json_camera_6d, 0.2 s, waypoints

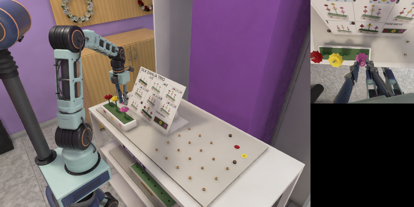R -185 -19 1215, 5 85 53, 83 26 -49, 26. Base. Camera 819, -4 -85 -53
{"arm": {"position": [-0.185, -0.019, 1.215], "rotation": [0.549, -0.466, 0.694, 0.835, 0.259, -0.486], "gripper": 0.026}, "base": [0.000, 0.000, 0.000]}

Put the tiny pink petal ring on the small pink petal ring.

{"arm": {"position": [-0.185, -0.009, 1.221], "rotation": [0.549, -0.466, 0.694, 0.835, 0.259, -0.486], "gripper": 0.021}, "base": [0.000, 0.000, 0.000]}
